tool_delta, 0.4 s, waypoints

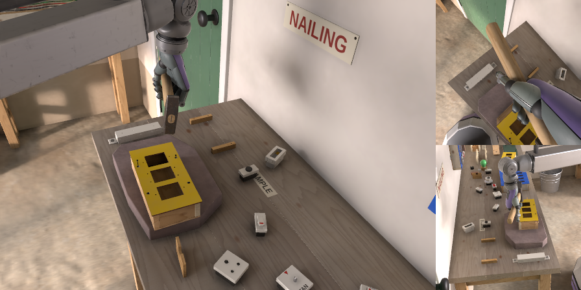R -140 420 689, -61 70 -36, 57 71 42, 0, tips 77 84 82, 22 38 74, 5 36 79, -11 39 88, -29 52 90. Base. Camera 601, 2 62 79, 100 -3 0

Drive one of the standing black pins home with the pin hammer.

R501490488489481506500t487511498i500500497m500499495r500499497l501498499 B500500500
